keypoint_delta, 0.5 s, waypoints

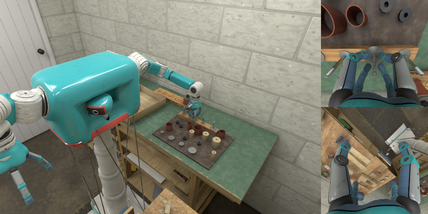R -369 447 302, -5 100 -7, 68 9 73, 126, tips 0 -73 123, 72 0 123, 0 72 123, -72 0 123. L 222 835 1088, 0 100 0, -100 0 -4, 27, tips 0 20 124, 20 0 123, 0 -20 123, -20 0 123. Base. Camera 901, -1 58 82, 100 1 0

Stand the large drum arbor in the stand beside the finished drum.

R500500500 L499500500509500500491500500t500494499i496500500m500504500r504500500 B500500500
